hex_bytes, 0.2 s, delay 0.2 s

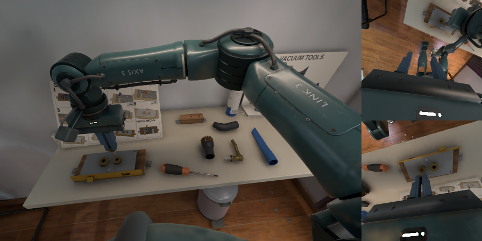R -193 332 274, 1 100 0, -99 1 -11, 6. L -287 130 144, 0 100 1, 97 0 26, 48. Base. Head -14 41. Camera 441, 0 66 75, 100 0 0

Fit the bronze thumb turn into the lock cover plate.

7FC801811800800800FEE80080080080080080090D800800800800800
